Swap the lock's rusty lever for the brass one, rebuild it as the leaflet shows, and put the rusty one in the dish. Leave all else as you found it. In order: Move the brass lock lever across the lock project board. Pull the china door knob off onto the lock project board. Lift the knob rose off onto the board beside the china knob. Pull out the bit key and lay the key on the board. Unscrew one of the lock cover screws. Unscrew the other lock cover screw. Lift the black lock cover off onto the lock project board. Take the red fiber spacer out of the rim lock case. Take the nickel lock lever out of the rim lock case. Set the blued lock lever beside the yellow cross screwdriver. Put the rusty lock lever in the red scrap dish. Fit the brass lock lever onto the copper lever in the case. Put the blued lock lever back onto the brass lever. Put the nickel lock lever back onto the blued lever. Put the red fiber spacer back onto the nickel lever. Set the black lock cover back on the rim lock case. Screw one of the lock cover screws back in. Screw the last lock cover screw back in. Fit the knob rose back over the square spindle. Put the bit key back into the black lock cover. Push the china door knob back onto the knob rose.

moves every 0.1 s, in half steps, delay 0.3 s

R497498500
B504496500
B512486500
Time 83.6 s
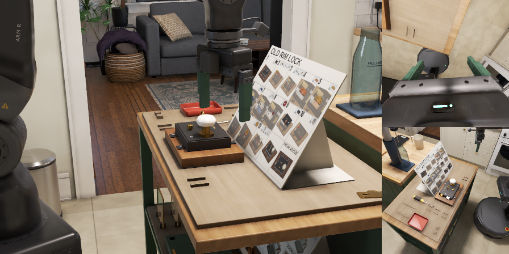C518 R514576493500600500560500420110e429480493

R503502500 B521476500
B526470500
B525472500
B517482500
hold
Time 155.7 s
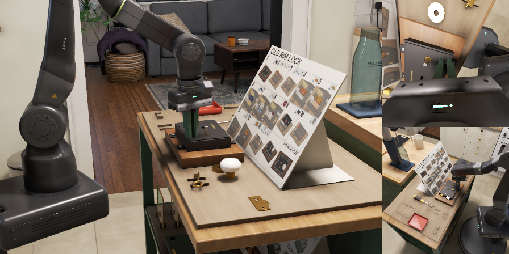C518 R498618580500600500431500427008e426500586

R498500501500390500500
R498500501498388501500
R498500501498388501500
R498500501500390500500
R500500500500390500500
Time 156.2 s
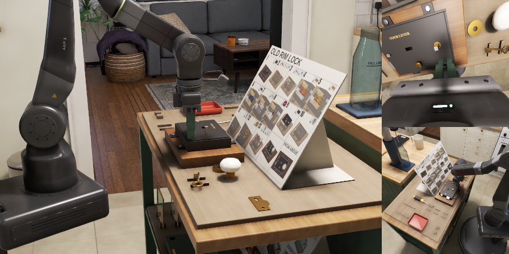C518 R498618580500600500529500404008e426500586

R500500500500390500500
R500500500500390500500
R500500500500390500500
R500500500500390500500
R500500500500390500500
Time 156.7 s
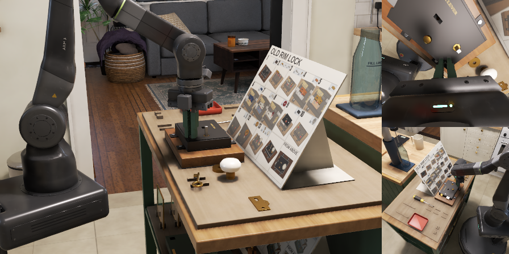C518 R498618580500600500597500477008e427500586

R498500501500390500500
R498500501500390500500
R498500501500390500500
R499500498500398500500
R500500500500436500500
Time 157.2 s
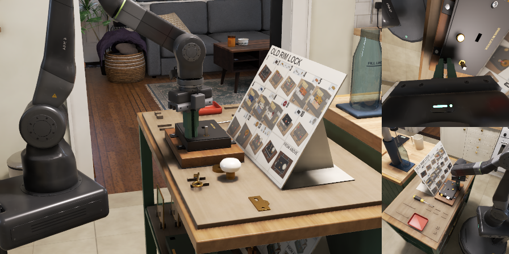C518 R498618580500600500569500573008e427500586

hold
hold
hold
R498496501
R498494501
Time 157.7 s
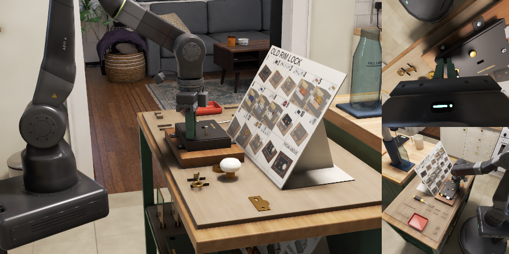C518 R498618580500600499527501596008e427500586

hold
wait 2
R499502498
R499504498500498500510
hold
hold
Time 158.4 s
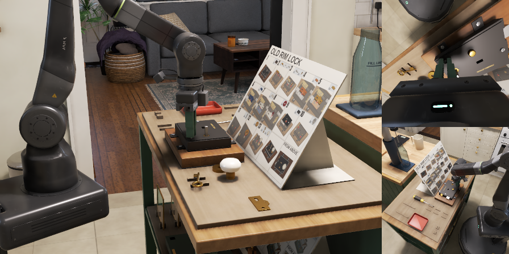C518 R498617580500600499527501596008e426500586

hold
hold
hold
R498496501500516500500
R498494501500534500500
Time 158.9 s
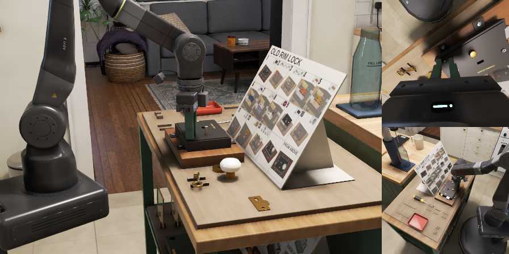C518 R498618580500600499526501597018e427500586

R498490501502554499500
R498488501500572497500
R499486498499582498500
R500484503500582500500
R501476520500572500500
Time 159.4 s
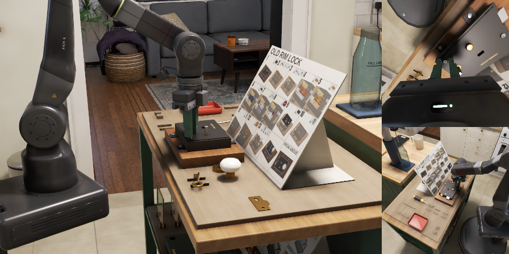C518 R498616580501600500561500579018e425500586

R502470536500564500497
R503476534500576500497
R504490529500594500500
R502496527500602500500
R504498529502604499500
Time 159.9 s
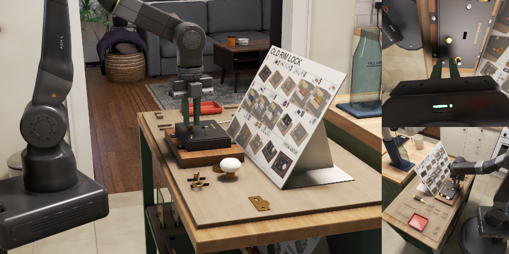C518 R498610586500600499598500519018e422499587

R503498531502604499500
R502498533500604500500
R502498536500604500500
R503500537502604499500
R504500536502604499500
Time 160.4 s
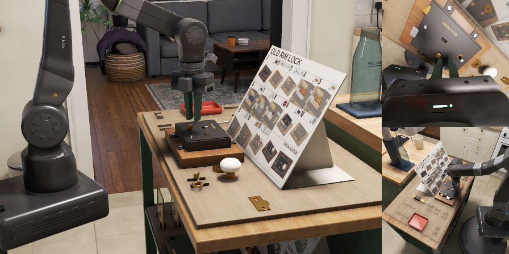C518 R499610594500600499571499429015e423500589

R504500536502604499500
R503500534502604499500
R503500531502604499500
R502502527500604500500
R501504526500604500500
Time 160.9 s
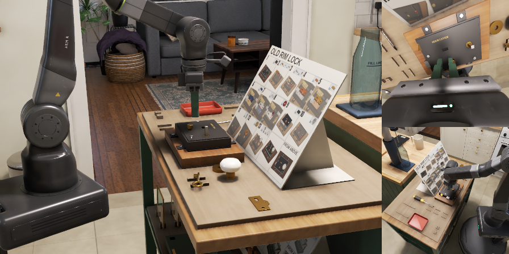C518 R501610604500600499480499402015e424500592

R502504527502600499500
R502506527502594499500
R502518527502582499500
R501528523502574499500
R500524513500582500500
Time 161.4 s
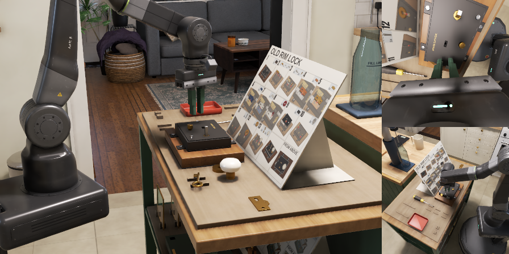C518 R502611611500600499409500460015e427501594

R498512504500594500500
R498506501502594499500
R499506498502584499500
R499508498500558500500
R499510498500530500485
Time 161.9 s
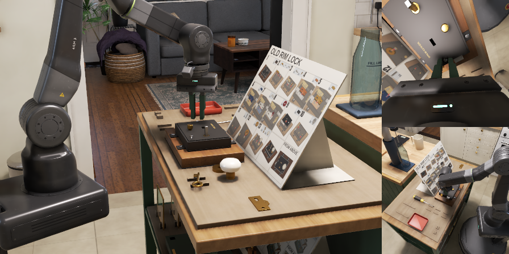C518 R502616615500600500408500539015e430502597

hold
hold
hold
hold
hold
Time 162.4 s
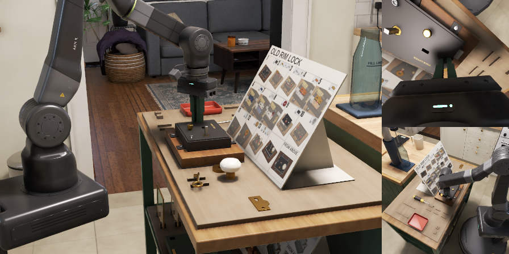C518 R502618615500600500422500563007e431503597

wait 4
R499498498500454500500
R499498498500408500500
R499498498500392500500
R502498499500390500500
R502498499500388500500
R502498499500388500500
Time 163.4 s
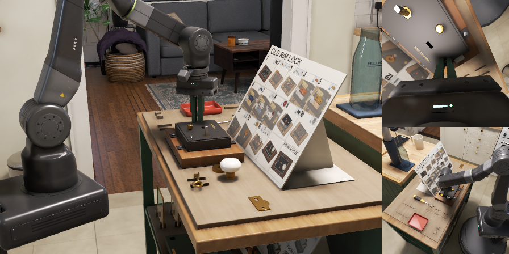C518 R502618615500600500401500514007e431503597

R502498499500388500500
R502498499500390500500
R502498499499390498500
R502498499499388498500
R502498499500388500500
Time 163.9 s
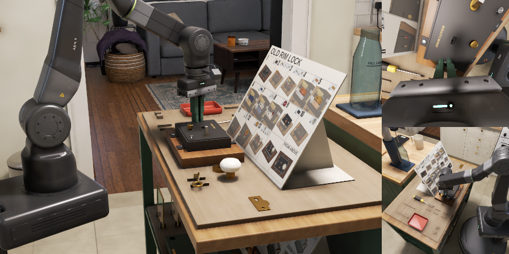C518 R502618615500600500439500421007e431503597

R502498499500390500500
R500498500499390498500
R502498499499388498500
R500498500500388500500
R500498500500390500500
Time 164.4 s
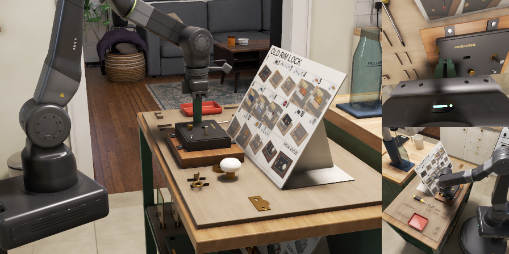C518 R502618615500600500537500407007e431503597

R500498500500390500500
R500498500500390500500
R500498500500390500500
R500498500500390500500
R500498500500390500500
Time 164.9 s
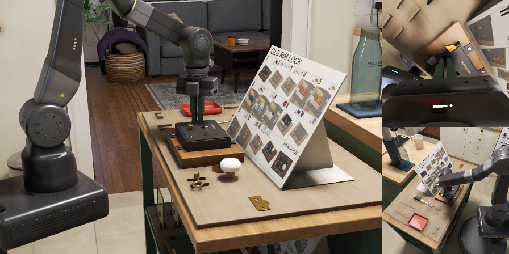C518 R502618615500600500599500486007e431503597

R500498500500390500500
R500500500500390500500
R500500500500390500500
R500500500500390500500
R500500500500398500510
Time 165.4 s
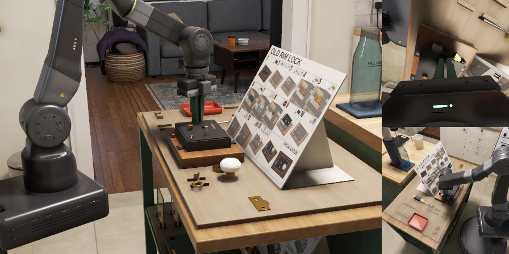C518 R502618615500600499562501579007e431503597

R500500500500436500507
hold
R500500500500496500500
hold
hold
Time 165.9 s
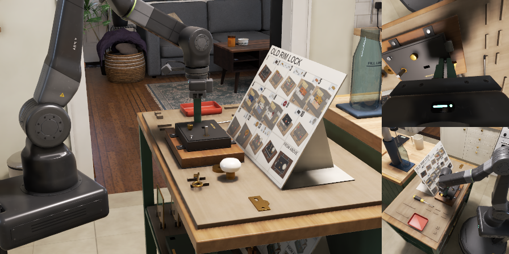C518 R502618615500600499496501600007e431503597

hold
hold
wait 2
R499498498502546499500
R499498498502594499500
R497498500500610500500
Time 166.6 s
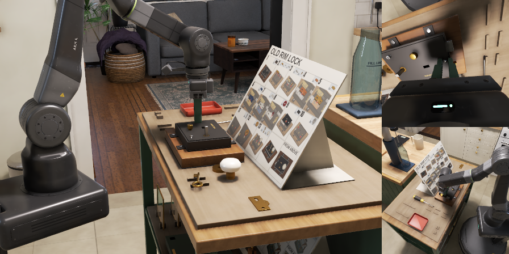C518 R503618615500600499496501600014e431503598

R497500500500610500500
R497500500500610500500
R499498498500610500500
R500498500500610500500
R500498500500610500500
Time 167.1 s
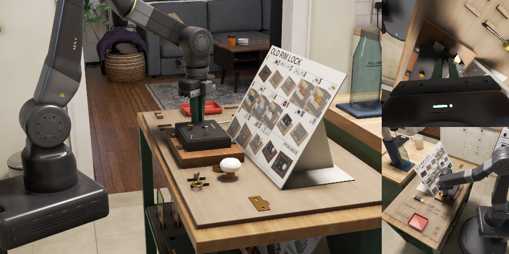C518 R502618614500600500580500560014e431503597

R497500500500610500500
R497500500499610498500
R498498501499610498500
R500498500500610500500
R499500498502610499500
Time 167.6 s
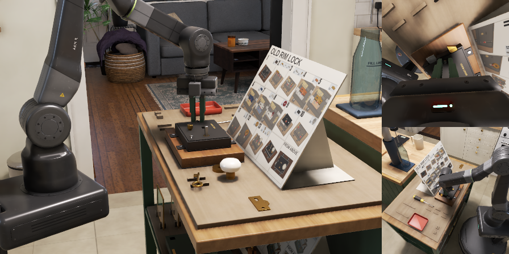C518 R502618615500600499592500460014e431503597

R499500498502610499500
R497498500500610500500
R499498498500610500500
R500500500500610500500
R499500498502610499500
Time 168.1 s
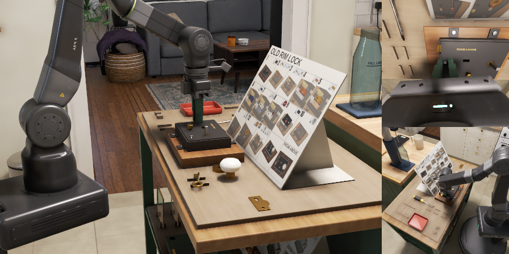C518 R502618615500600499512499401014e431503597

R497498500502610499500
R497498500500610500500
R498500501500608500500
R500500500500608500500
R499498498500610500500
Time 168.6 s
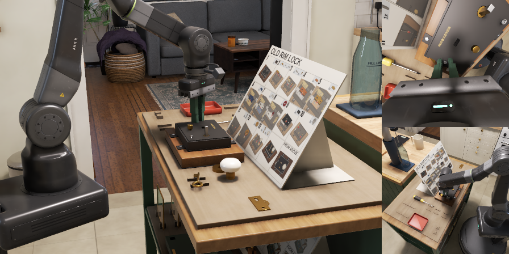C518 R502618614500600500420500440014e431503597

R499498498500610497500
R498498501500610497500
R498498501500602500500
R499500498500564500500
R499500498
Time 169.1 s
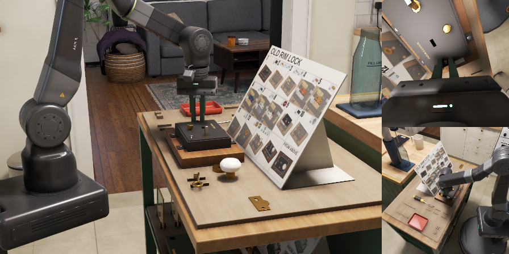C518 R502618615500600500408501539014e431503597

R497498500500504500500
R497498500500500500486
hold
hold
hold
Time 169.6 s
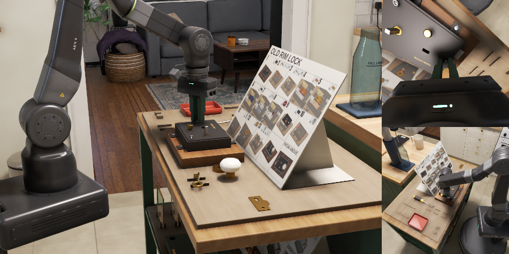C518 R502618615500600499422500563014e431503597

hold
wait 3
R500500500500454500500
R500500500500408500500
R500500500500392500500
R500500500500390500500
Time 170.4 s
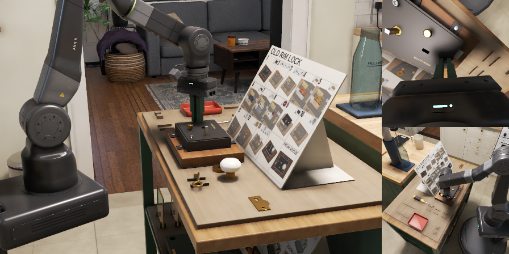C518 R502618615500600500422500563008e431503597

R500500500500390500500
R500500500500390500500
R500500500500390500500
R500500500500390500500
R500500500500388500500
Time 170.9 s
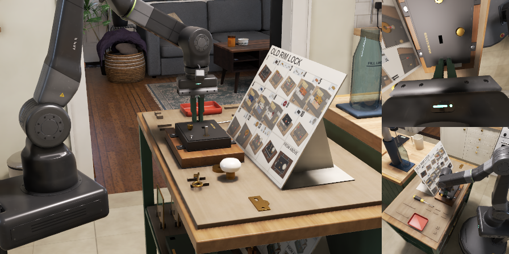C518 R502618615500600500407500462008e431503597

R500500500500388500500
R500500500500390500500
R500500500500390500500
R500500500500390500500
R500500500500390500500
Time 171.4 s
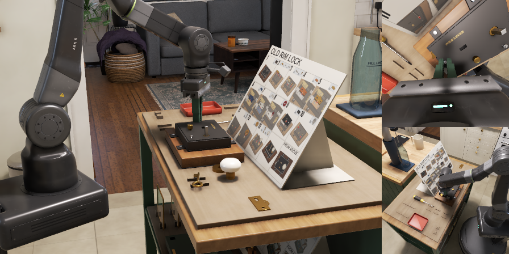C518 R502618615500600500487500401008e431503597

R500500500500390500500
R500500500500390500500
R500500500500390500500
R500500500500390500500
R500500500500390500500
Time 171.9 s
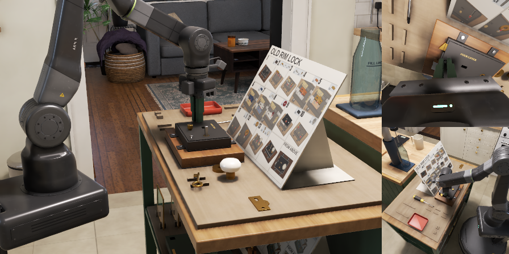C518 R502618615500600500579500439008e431503597

R500500500500390500500
R500500500500390500500
R500500500502390499500
R500500500502390499500
R500500500500390500500
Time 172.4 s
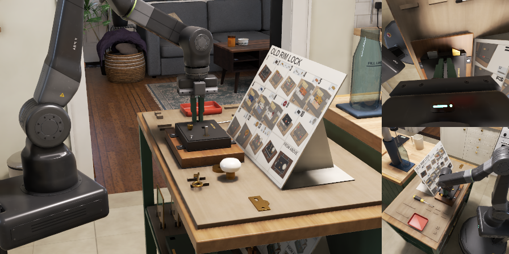C518 R502618615499600499593501537008e431503598

R500500500500390500500
R500500500500396500510
R500500500502436499507
R500500500502478499500
hold
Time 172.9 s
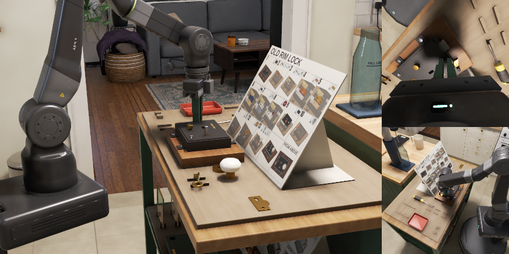C518 R502618615500600499515501599008e431503597

R499500498
hold
hold
hold
R497498500500546500500
R497498500500592500500
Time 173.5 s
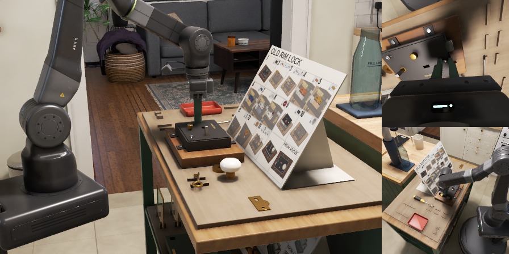C518 R503618615500600500496500600015e431503597

R499500498500608500500
R500500500499610498500
R500498500499610498500
R497498500500610500500
R497500500500610500500
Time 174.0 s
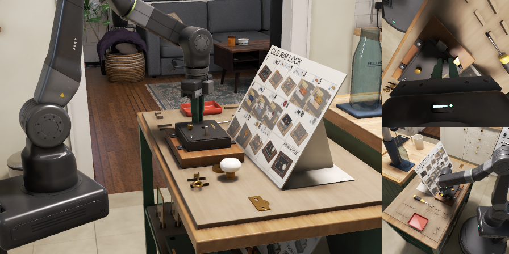C518 R503618614500600500566500575015e431503597

R499500498500610500500
R499498498500610500500
R500498500502610499500
R498500501502610499500
R497500500500610500500
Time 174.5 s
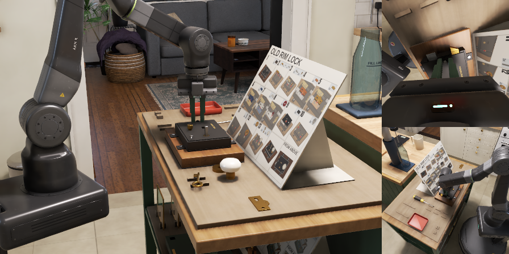C518 R502618614500600499598500481015e431503597

R499498498500610500500
R499498498500610500500
R497498500500610500500
R498500501500610500500
R500500500500610500500
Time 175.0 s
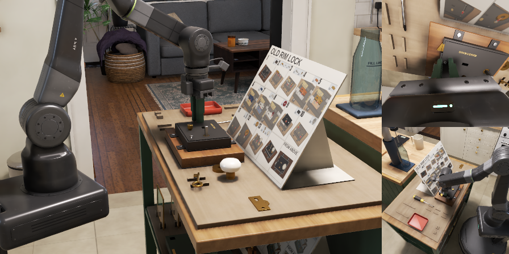C518 R502618614500600500533500405015e431503597

R499500498500610500500
R497498500500610497500
R498498501500610497500
R500498500500610500500
R499500498500610500500
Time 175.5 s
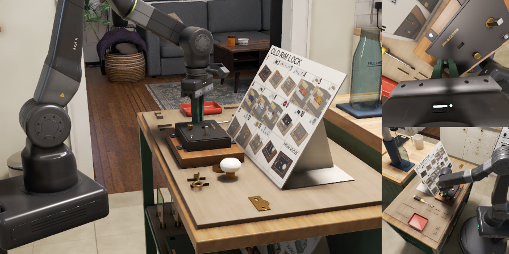C518 R502618615500600499435500424015e431503597

R499500498502610499500
R497498500502610499500
R497498500500610500500
R498500501500602500500
R500500500500564500500
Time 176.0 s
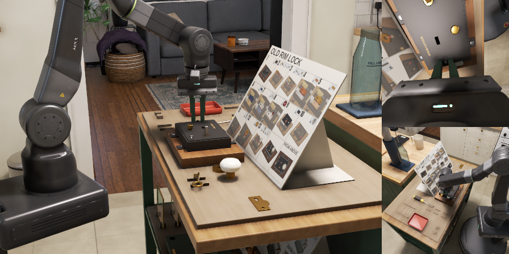C518 R502618614500600500402500519015e431503597

hold
hold
R497498500500500500485
hold
hold
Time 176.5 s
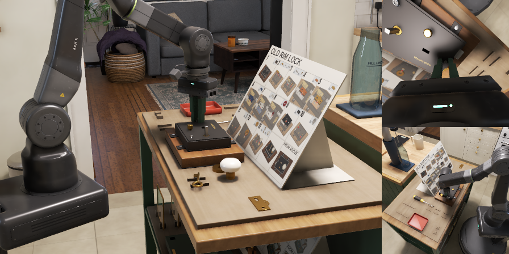C518 R502618615500600500422500563015e431503597

hold
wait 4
R500500500499454498500
R500500500500408500500
R500500500500390500500
R500500500500390500500
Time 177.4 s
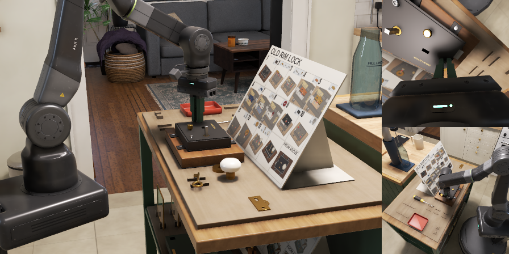C518 R502618615500600500420500560007e431503598

R500500500500390500500
R500500500500390500500
R500500500500390500500
R500500500500390500500
R500500500501390502500
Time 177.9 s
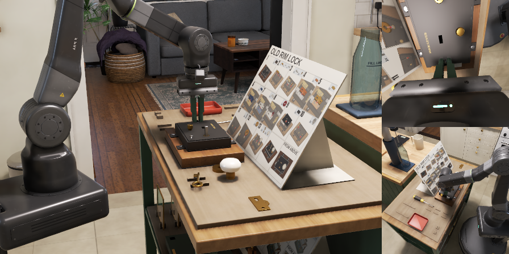C518 R502618615500600499408500462007e431503597

R500500500501390502500
R500500500500390500500
R500500500499390498500
R500500500500390500500
R500500500500390500500
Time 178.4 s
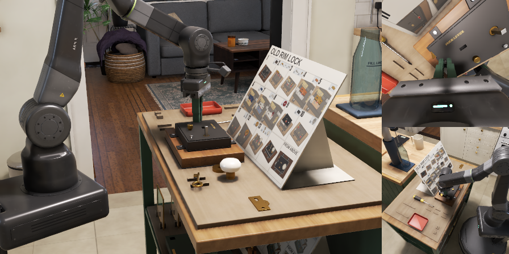C518 R502618615500600500486500401007e431503597

R500500500500390500500
R500500500500390500500
R500500500500390500500
R500500500500390500500
R500500500500390500500
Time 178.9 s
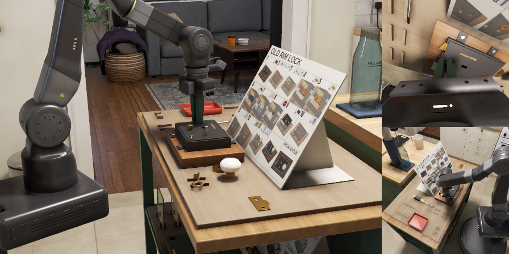C518 R502618615500600500579500438007e431503597

R500500500500388500500
R500500500500388500500
R500500500500390500500
R500500500500390500500
R500500500500390500500
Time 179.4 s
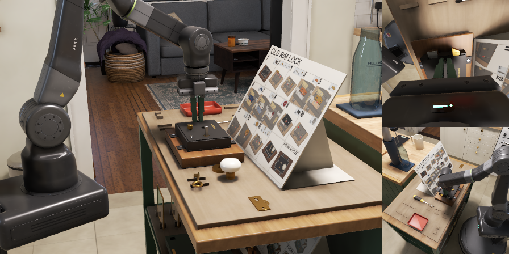C518 R502618615500600499593500538007e431503597

R500500500500390500500
R500500500500398500510
R500500500500436500507
hold
R500502500502496499500
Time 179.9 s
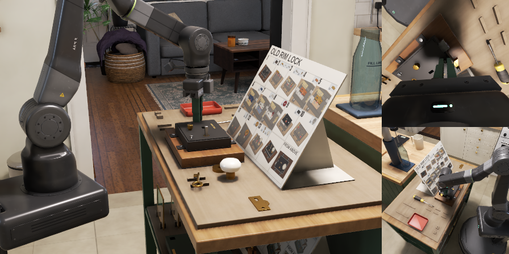C518 R502618615500600499515501599007e431503597

hold
R499500498
hold
hold
hold
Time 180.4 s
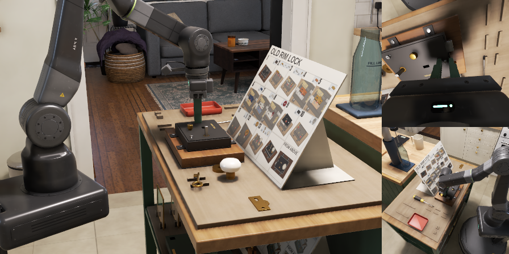C518 R503618615500600500496500600017e431503597

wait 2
R497498500500548500500
R499498498500594500500
R499500498500608500500
R500500500500610500500
R498498501500610500500
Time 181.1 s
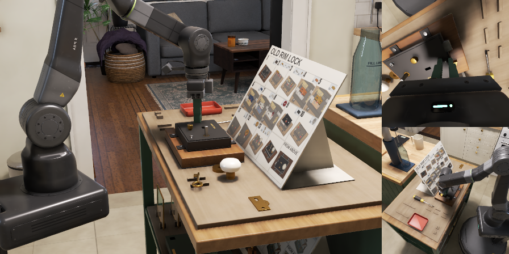C518 R502618614500600500530500595014e431503597

R497498500500610500500
R497500500500610500500
R499500498500610500500
R500500500499610498500
R500498500499610498500
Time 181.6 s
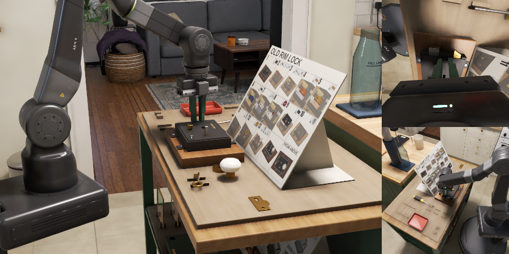C518 R502618615500600500598500522014e431503597

R497498500502610499500
R499498498502610499500
R499500498500610500500
R498500501500610500500
R498498501500610500500
